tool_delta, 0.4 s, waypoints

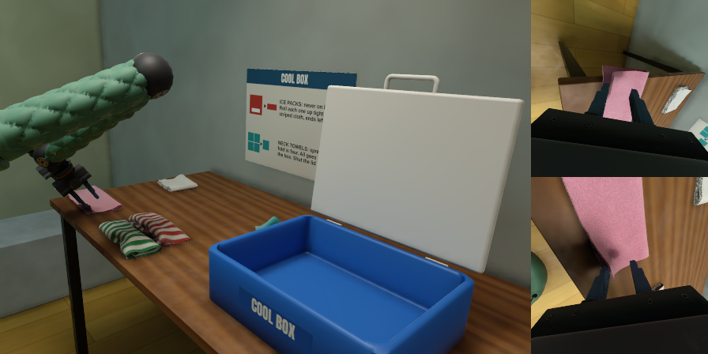R -601 474 1320, 41 84 34, 65 -54 54, 37. L -760 474 1509, 41 84 34, 65 -54 53, 37. Camera 525, 1 27 96, 100 -3 0

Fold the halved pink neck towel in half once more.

R504509466512500500500 L508508468512500500500
